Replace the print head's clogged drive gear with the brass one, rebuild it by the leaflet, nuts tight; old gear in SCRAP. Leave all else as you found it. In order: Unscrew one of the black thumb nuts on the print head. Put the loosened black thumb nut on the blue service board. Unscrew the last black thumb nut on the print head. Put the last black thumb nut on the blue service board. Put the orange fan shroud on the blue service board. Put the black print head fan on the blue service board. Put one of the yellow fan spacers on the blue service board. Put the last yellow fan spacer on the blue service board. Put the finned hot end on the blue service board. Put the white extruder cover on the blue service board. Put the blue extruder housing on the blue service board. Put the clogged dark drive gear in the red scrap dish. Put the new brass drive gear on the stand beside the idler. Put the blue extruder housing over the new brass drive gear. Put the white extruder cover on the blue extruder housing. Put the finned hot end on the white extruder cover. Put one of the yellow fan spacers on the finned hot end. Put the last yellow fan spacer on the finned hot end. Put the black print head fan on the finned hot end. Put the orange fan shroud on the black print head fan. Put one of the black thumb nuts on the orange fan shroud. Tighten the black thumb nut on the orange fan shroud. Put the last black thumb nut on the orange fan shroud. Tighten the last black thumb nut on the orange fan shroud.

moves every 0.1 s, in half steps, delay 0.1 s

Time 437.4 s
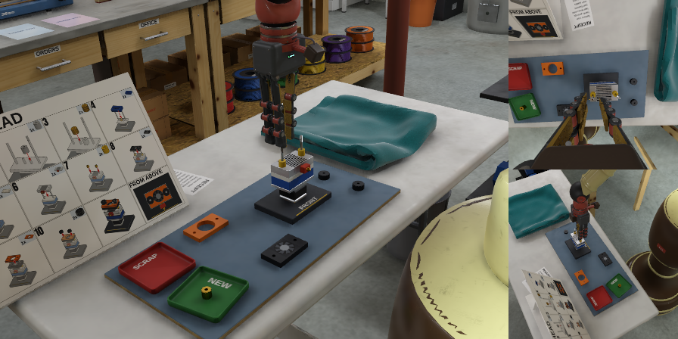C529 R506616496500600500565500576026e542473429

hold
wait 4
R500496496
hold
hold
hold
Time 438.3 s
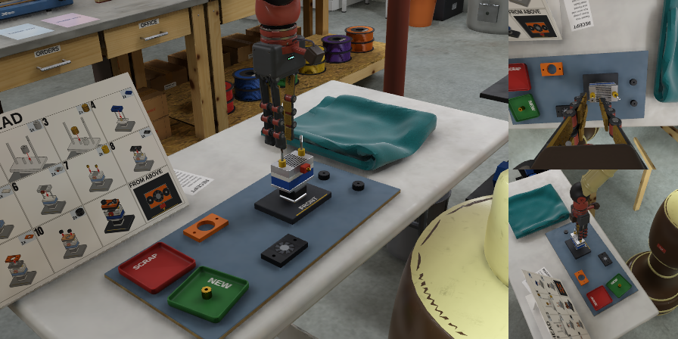C529 R506616496500600501565500576026e542473429

R500518496
R500538496
R500550496
R498546500
R500532498
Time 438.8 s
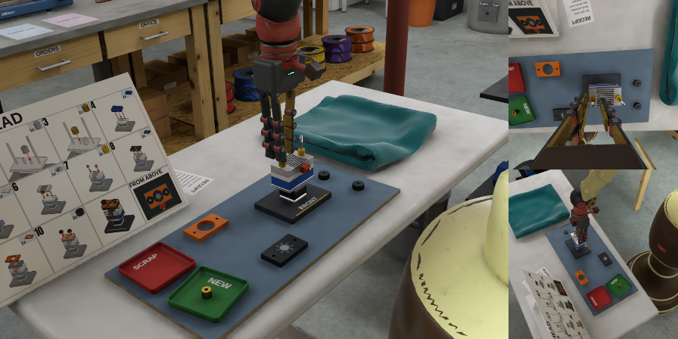C529 R506625496500600500565500576026e540478433

R500514498
hold
hold
hold
hold
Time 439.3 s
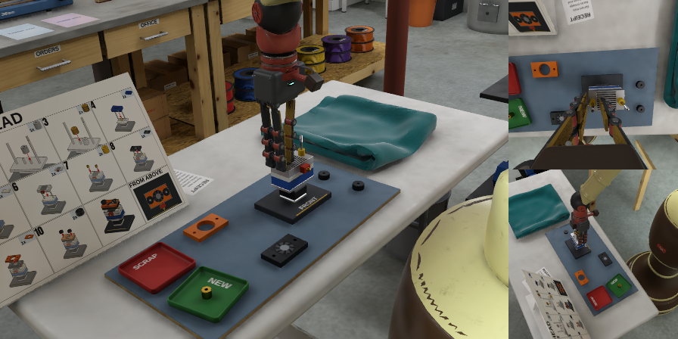C529 R506628496500600501565500576026e540480434

R500498498500500502483
hold
R502496496500500500500
hold
hold
hold
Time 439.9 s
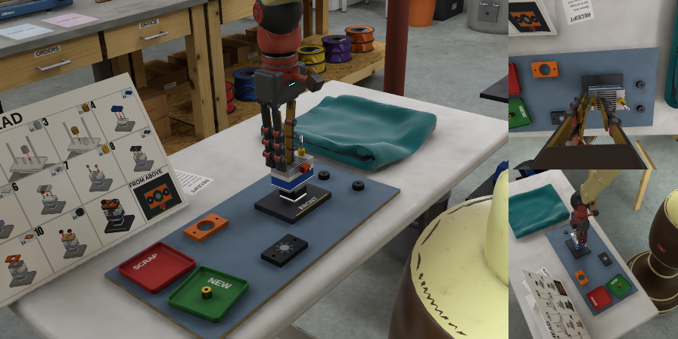C529 R506628496499600500566500576022e540480434

hold
hold
hold
R500496498500500500497
R500494498500500500497
R500488498500500500497
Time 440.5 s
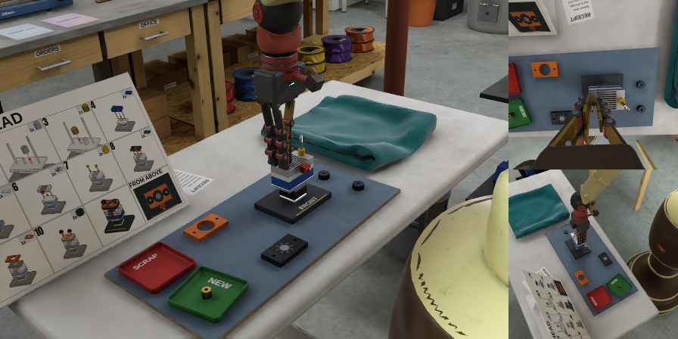C529 R506628496499600500566500576012e540480434

R500476496500500500497
R502458496500500500497
R502444498500500500497
R500436498502500500497
R503438492500500500497
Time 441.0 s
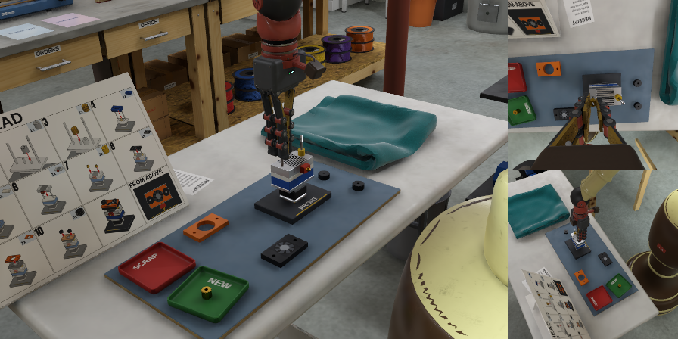C529 R506619496499600500566500576012e542474430

R520462471500500500497
R537494446500500500497
R548528431500500500504
R546550431
R542572437
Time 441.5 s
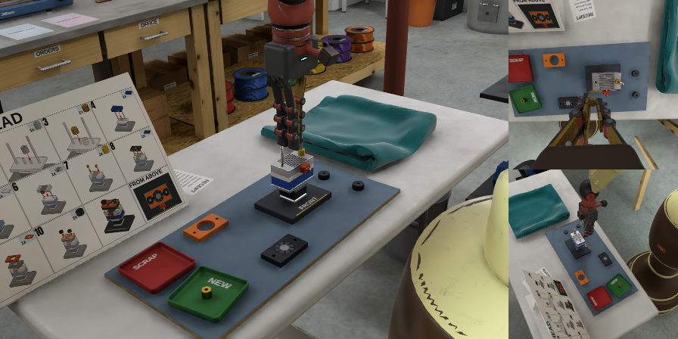C529 R513617485499600501565500576011e547469423

R535582448498498498500
R529586460
R520586469e479546541
R513580479e477548541
R507566488e480546535
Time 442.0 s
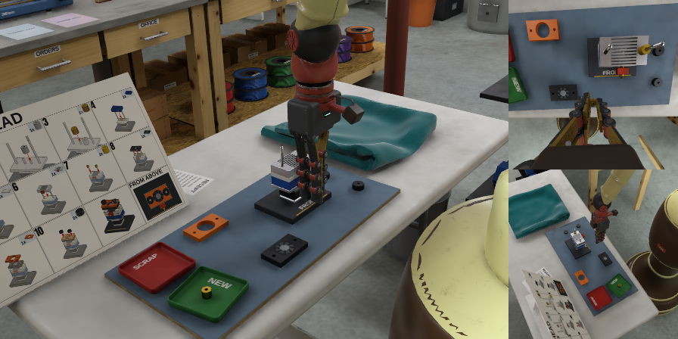C529 R521639474500600499565500576011e543479431

R504548494e484538527
R500530498
R500516498
R500510496
hold
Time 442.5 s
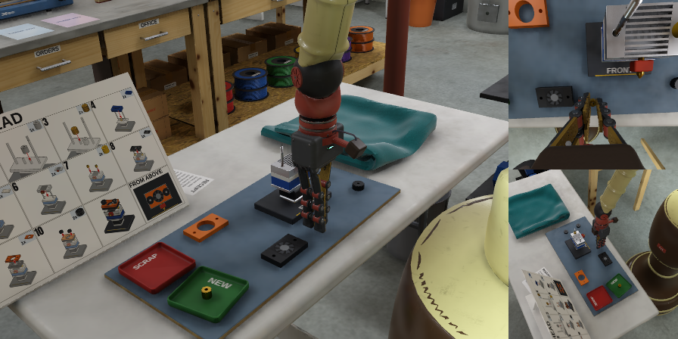C529 R521650473500600500565500576011e541485436

hold
hold
R500502500
R500508500502500500500
R500508498
R500506496
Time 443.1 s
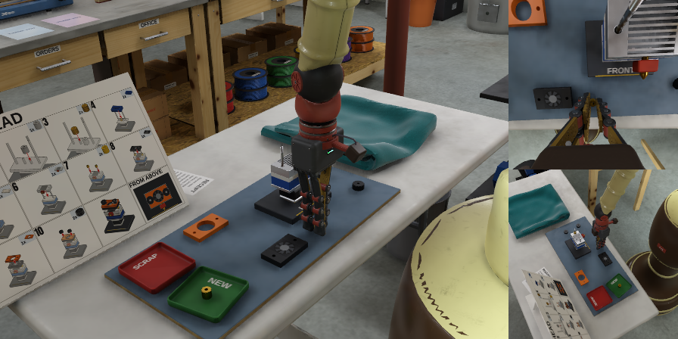C529 R521652474500600500565500576011e540486436

hold
hold
hold
R502498498500500502515
hold
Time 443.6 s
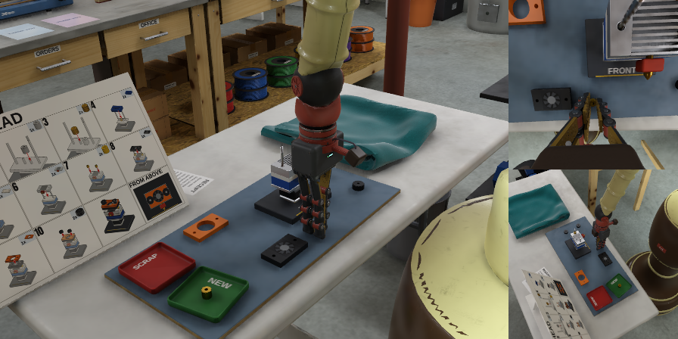C529 R521653473500600501565500576011e540487437

R502496498500500500500
hold
hold
hold
hold
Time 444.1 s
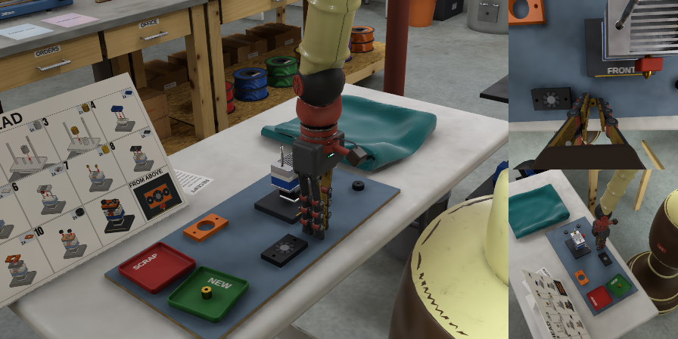C529 R521653474499600500565500576025e541487437

hold
R500486498
R500468498
R500440500
R500412504
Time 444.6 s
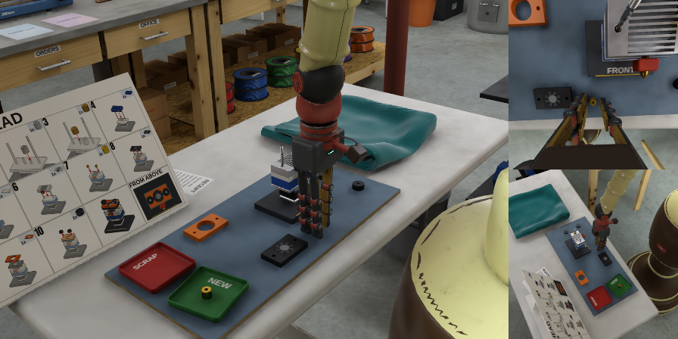C529 R521649473499600501565500576027e542482434

R497396516
R496390532
R493396552
R488408569
R485428585498502500500
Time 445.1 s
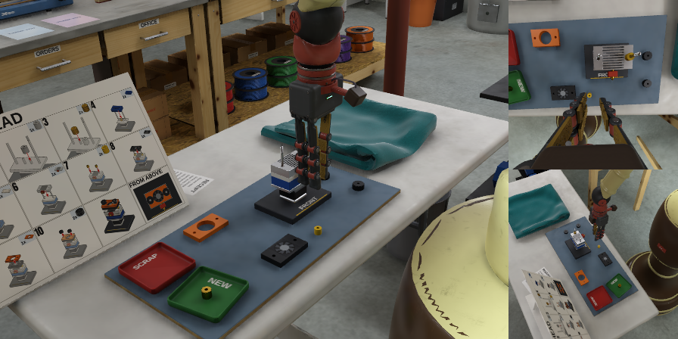C529 R520623482499600501565500576027e548469425

R484448595
R486468591
R489486575
R493500552
R494508528
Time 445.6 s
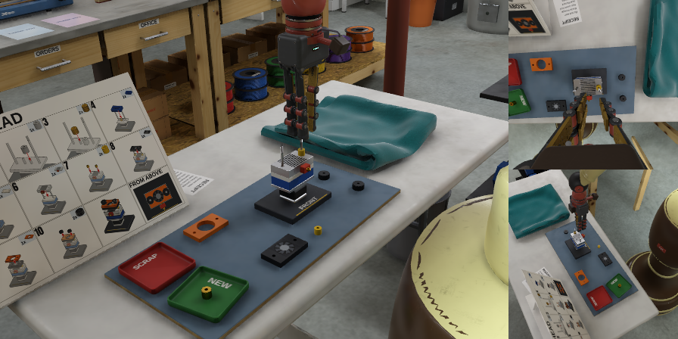C529 R516614504499600499566501576027e548474434

R497506512
hold
hold
R500498498502500500500
R500498498
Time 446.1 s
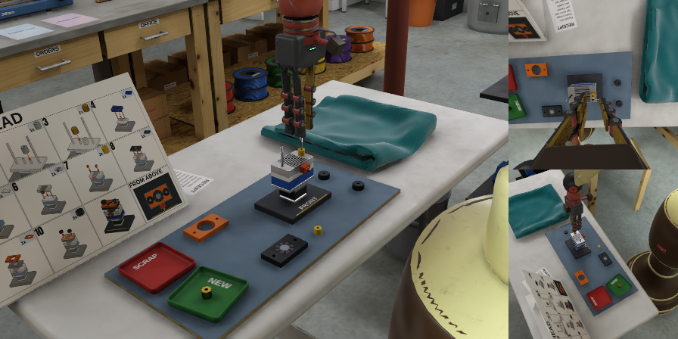C529 R516616507499600500566500576027e547475435

hold
R500506496
R500526496
R500544496
R500550498
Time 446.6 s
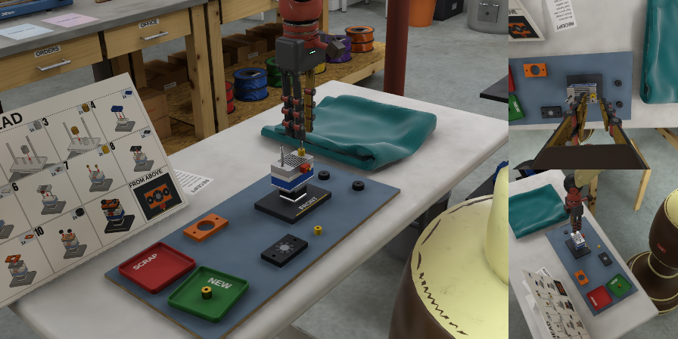C529 R516620507499600500566500576027e546478437

R500542498
R500522498
R500506498
R502498496
hold
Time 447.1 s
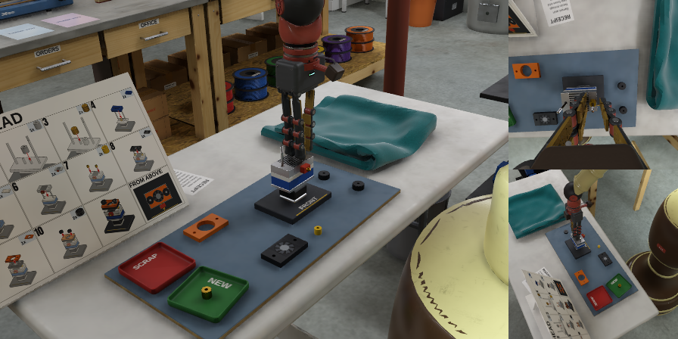C529 R516628507499600500566500576027e545482440

hold
hold
R500496498500500500482
hold
hold
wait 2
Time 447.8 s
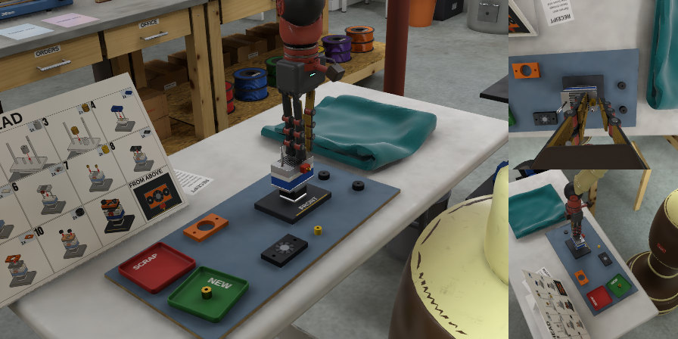C529 R516628507499600500566500576018e545482440

hold
hold
hold
R500492498500500500497
R500482498500500500497
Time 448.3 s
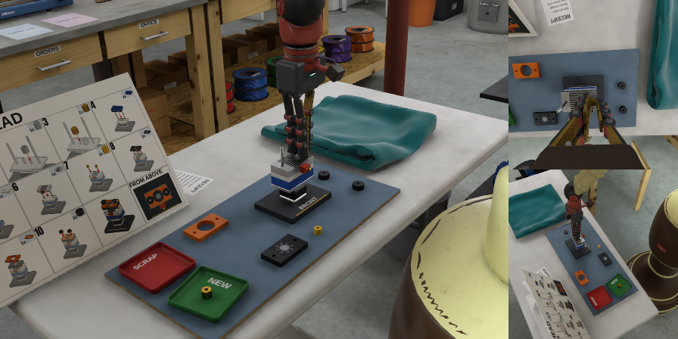C529 R516627507499600500566500576012e545482440

R500468498502500500497
R500450496500500500497
R500438496500500500505
R502434496
R485442491
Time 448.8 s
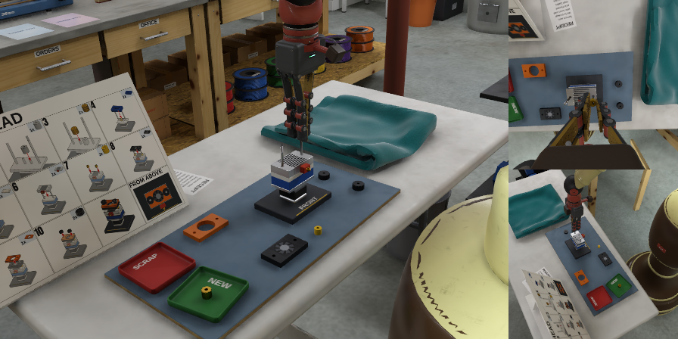C529 R516615507499600501566500576012e547475435

R455454483
R426478473
R410504468
R410530466
R416548469
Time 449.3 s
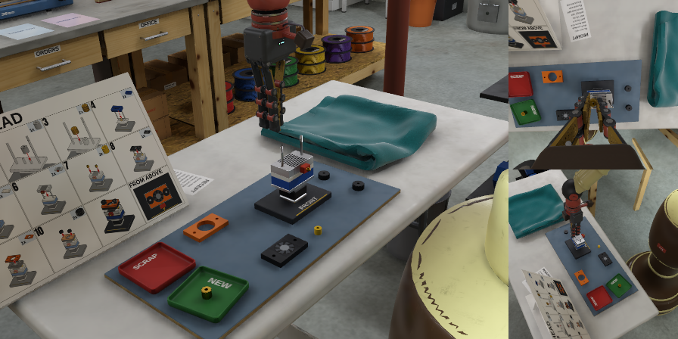C529 R497613501500600501565499576012e538475431

R428564473
R441576476
R455586483502498502500
R469592486
R481588491
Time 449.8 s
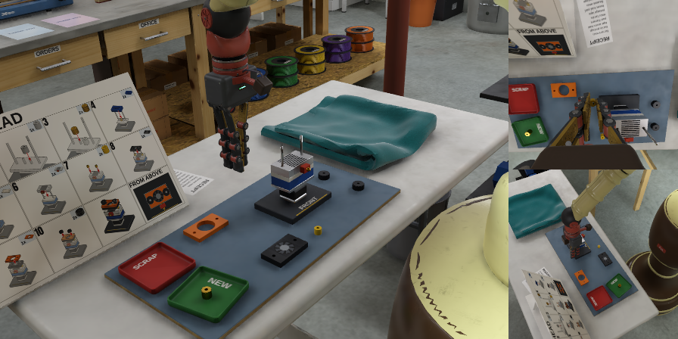C529 R483634496500600501565499576012e526489436

R490578495
R498560498
R502542498
R502524498
R502514496500500500500
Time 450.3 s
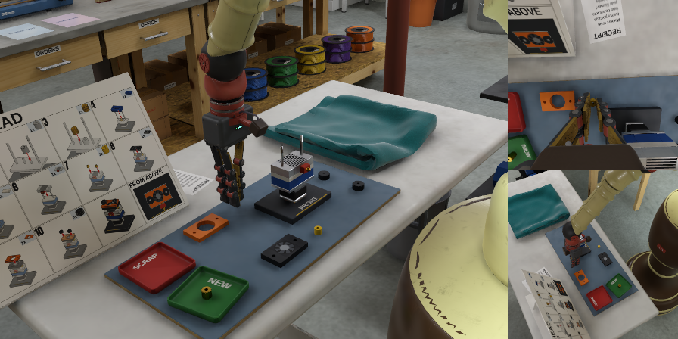C529 R481649496499600501565500576012e522499440

R500508498
R500502498
hold
hold
R502500498
R500506498
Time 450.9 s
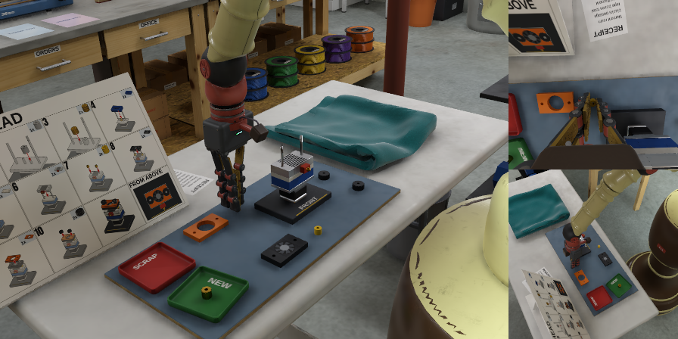C529 R481650496499600501565500576012e522500441

R500510498
R500506498
hold
hold
R502498498500500500515
R500498498
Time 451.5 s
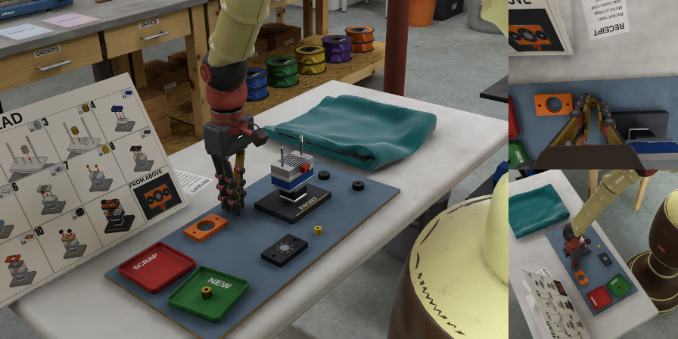C529 R481652496499600501565500576011e521502441

hold
hold
hold
hold
hold
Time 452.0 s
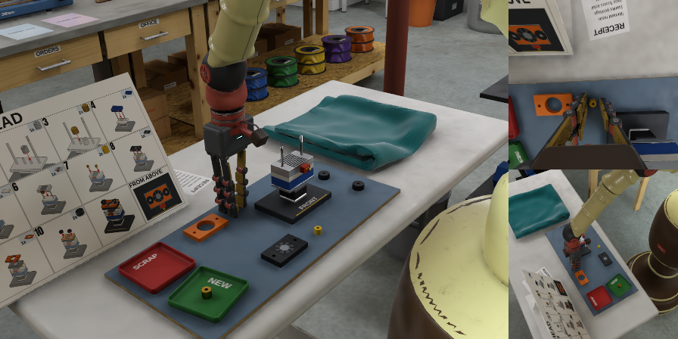C529 R481653496500600501565500576027e521502442

hold
R502482498500500500540
R502462498500500500540
R500432498502500500540
R502410496500500500540
R506396496500500500540
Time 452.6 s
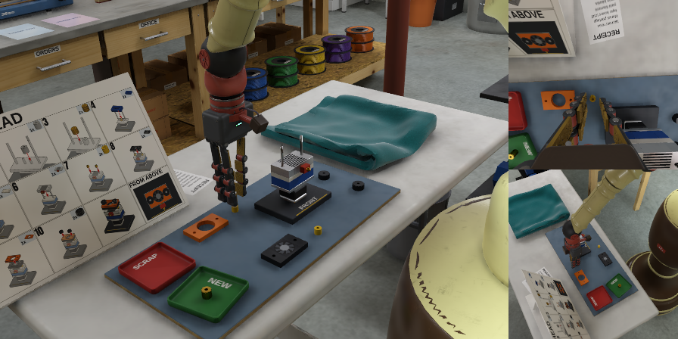C529 R481641496499600501565500576031e524493438

R514396499500500500540
R530402504500502500540
R546408507498502500540
R565422510498500500535
R579438513498500498500
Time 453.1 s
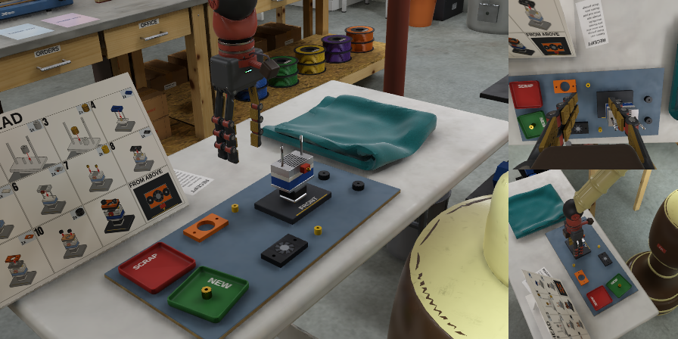C529 R490617497498600501565500576074e535477431

R585460513
R581480513
R567500510
R552510507
R530514502
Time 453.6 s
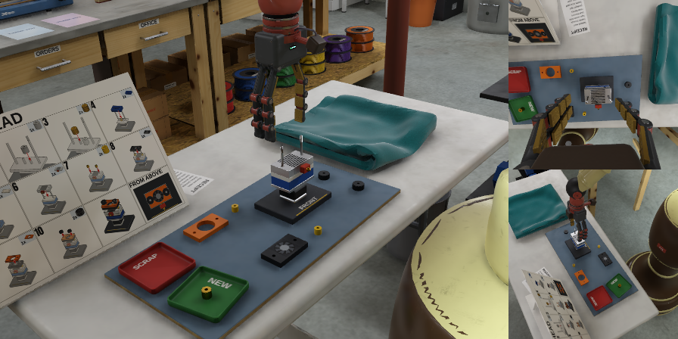C529 R509613501499600500565500576091e544473431

R514512499
R504506498
R502500498
hold
hold
R500510498
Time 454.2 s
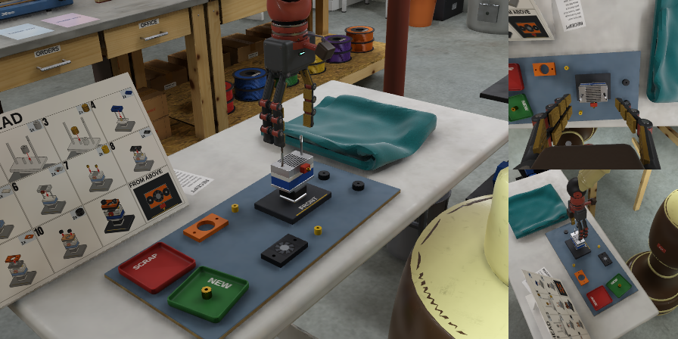C529 R511616501500600500565500576091e545474432

R500528498
R500548498
R500556498
R500554496
R500542496
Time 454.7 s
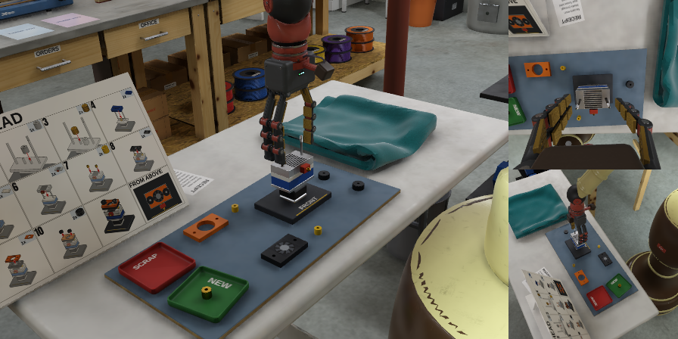C529 R511628501500600500565500576091e542481437

R500524498
R502510498
hold
hold
hold
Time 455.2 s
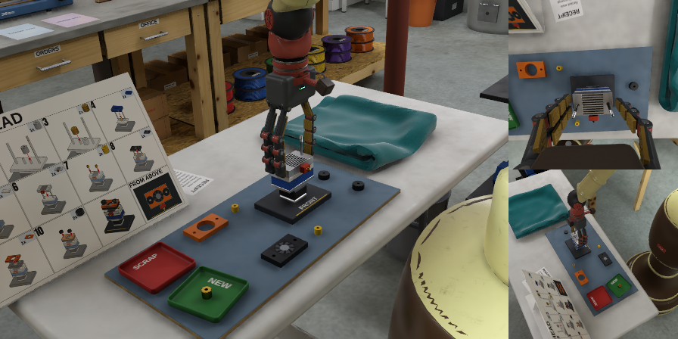C529 R511632501500600500565500576091e541483439

R500498496500502500481
hold
hold
hold
hold
hold
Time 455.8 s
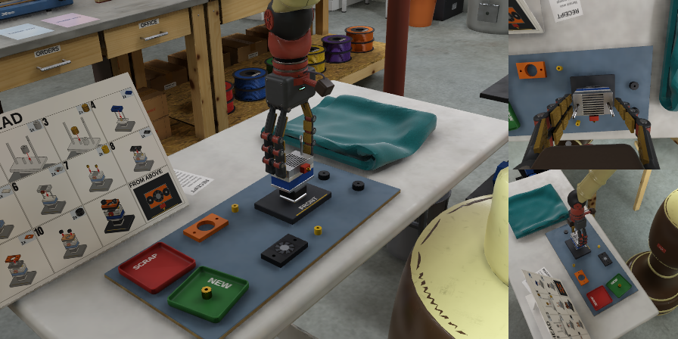C529 R511632501500600500566500575081e541483439

hold
hold
R500496498502500500492
hold
R500488498
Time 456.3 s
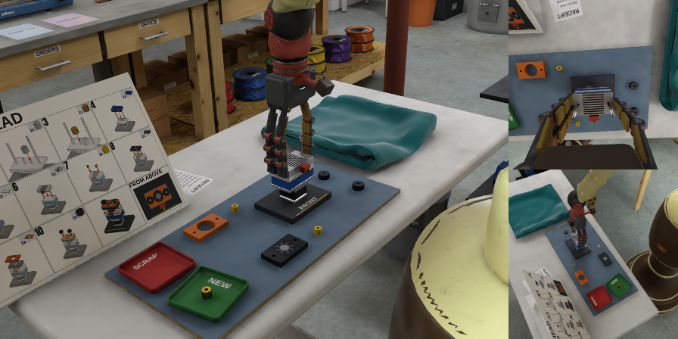C529 R511632501500600501566500575077e541483439

R500476498
R500456498
R502436496500500500504
R502422498
R500418498
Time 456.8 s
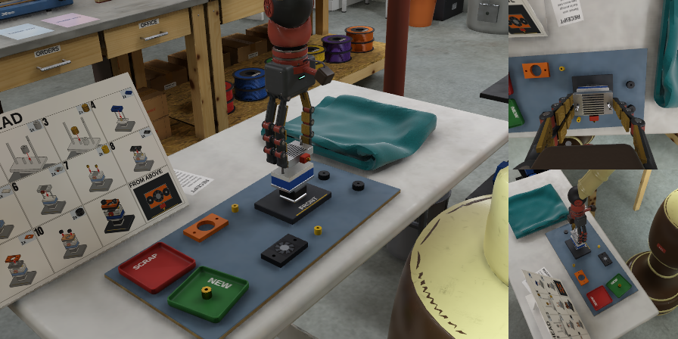C529 R511623501500600501566499575077e544476433

R491424485
R470432464
R450454441
R435484424500498500500
R431520419
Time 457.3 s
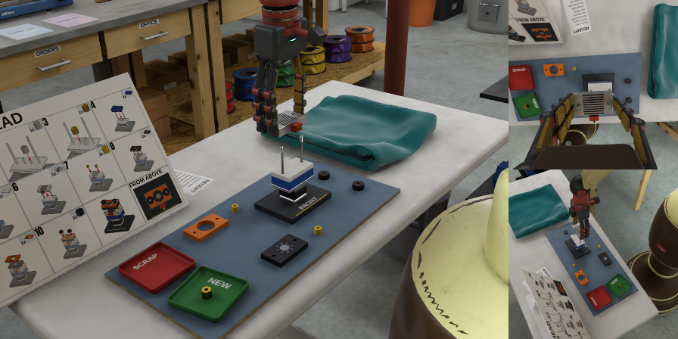C529 R504607493500600501566499575077e542468423

R435544426
R446570436
R459588449
R472598464
R483602477
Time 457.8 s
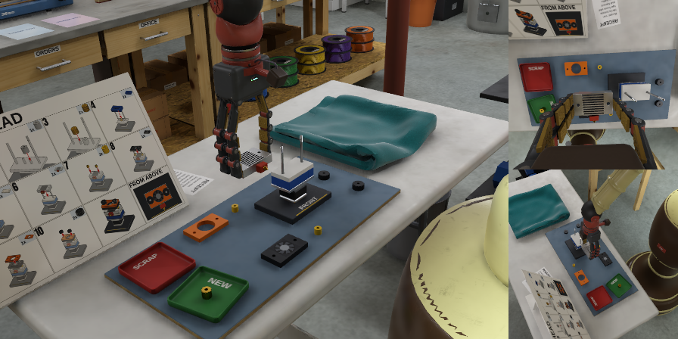C529 R489624477500600501565499576077e530476423

R493594490
R500580496
R502562500
R502550500
R502536500
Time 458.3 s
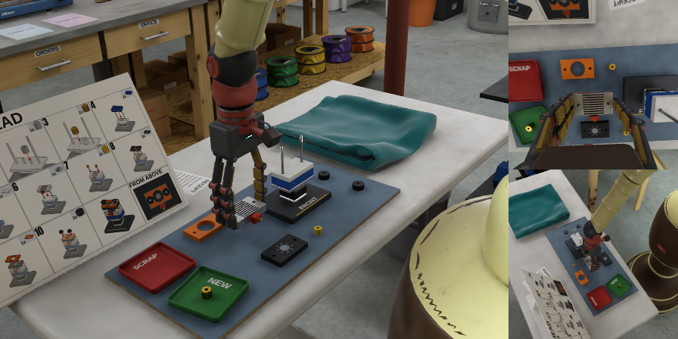C529 R487646475500600501565500576077e524489430

R502520500
R502508498
hold
hold
R500496498
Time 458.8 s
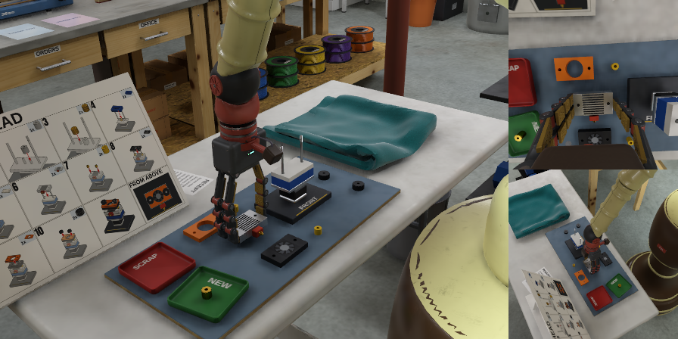C529 R487650475499600501565500576077e523492431

hold
R500500498
R500506498500498500500
R502510498
R502508500
R500502500
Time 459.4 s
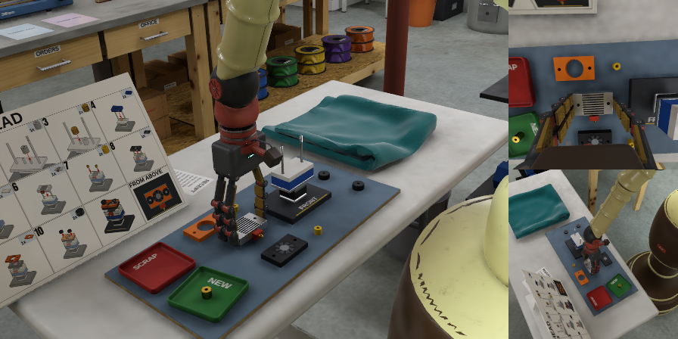C529 R487653475499600501565500576077e522493432

hold
hold
R500498498500500500513
hold
hold
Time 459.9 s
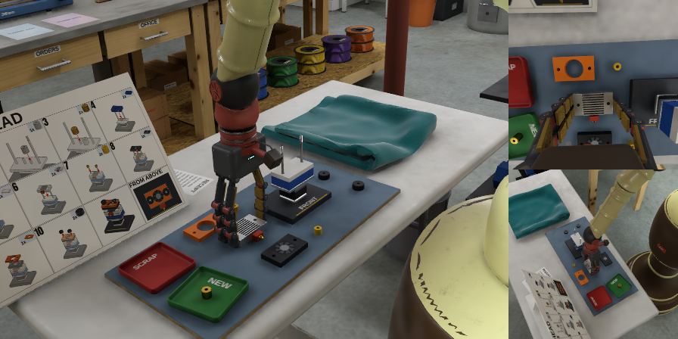C529 R487653475499600500565500576078e522494432

R502498498
hold
hold
R502490498
R500480498
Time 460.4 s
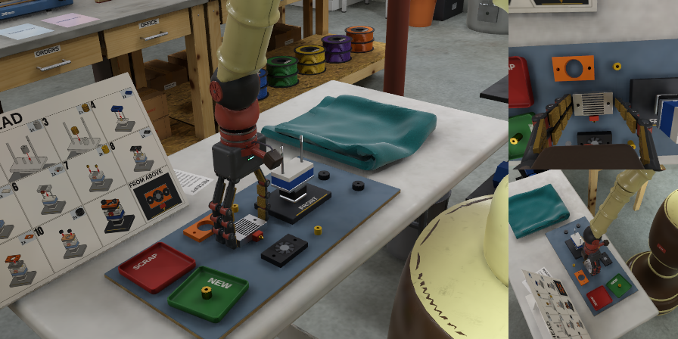C529 R487653475499600501565500576091e522493432

R500458500
R500434498
R502414498
R502404498
R502400498
